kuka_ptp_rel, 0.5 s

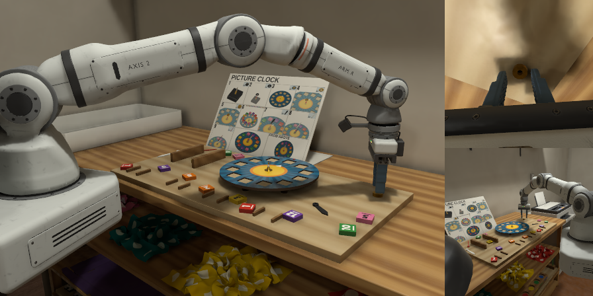R joints 51 72 43 1 65 -153, 527 -580 848, 1 0 -100, 98 19 1, 35. Torso joints 533. Base. Camera -443 -612 1201, 88 40 -27, 41 -91 -3

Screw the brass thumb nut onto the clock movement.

PTP_REL {A1 -0.17, A2 1.38, A3 -0.32, A4 -0.40, A5 -1.39, A6 0.34}
